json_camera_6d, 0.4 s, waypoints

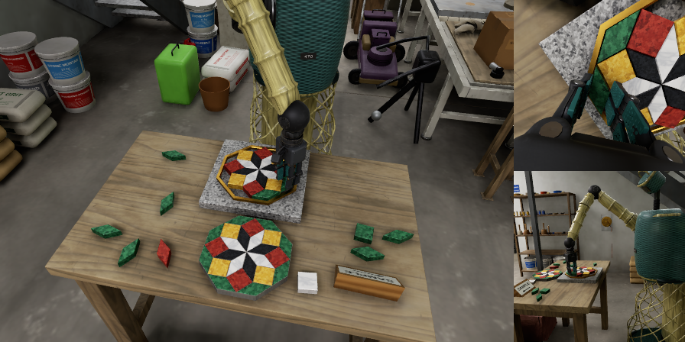R 98 19 1101, 0 72 70, -57 -58 59, 34. Base. Camera 852, 1 -72 -69
{"arm": {"position": [0.098, 0.019, 1.101], "rotation": [-0.825, 0.392, -0.408, -0.565, -0.576, 0.591], "gripper": 0.034}, "base": [0.000, 0.000, 0.000]}

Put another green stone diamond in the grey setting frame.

{"arm": {"position": [0.097, 0.024, 1.107], "rotation": [-0.825, 0.392, -0.408, -0.566, -0.575, 0.591], "gripper": 0.024}, "base": [0.000, 0.000, 0.000]}
